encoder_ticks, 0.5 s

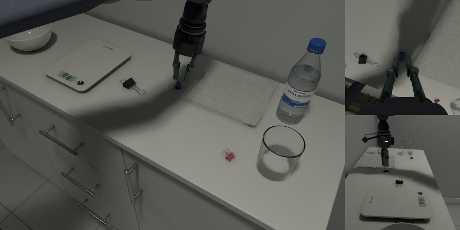R joints 3 75 50 67 -48 65 -22, 581 214 845, -15 5 -99, 92 -36 -16, 17. Camera 435 -396 1329, 13 68 -72, 98 -20 -1
2078,2901,2621,2815,1503,2791,1800,17

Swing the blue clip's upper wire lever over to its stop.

2000,2736,2504,3076,1325,2598,2110,0
